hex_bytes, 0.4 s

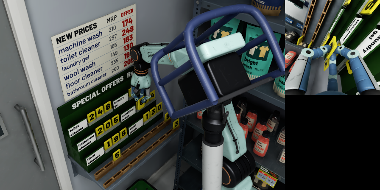R -8 888 1069, -1 100 0, -72 -1 69, 2, tips 0 -13 146, 6 4 146, -5 4 146. Base. Camera 1954, 0 63 78, 100 0 0

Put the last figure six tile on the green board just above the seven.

53DAF96C07F57FA7FFFD2800800800800800800800800800800800800
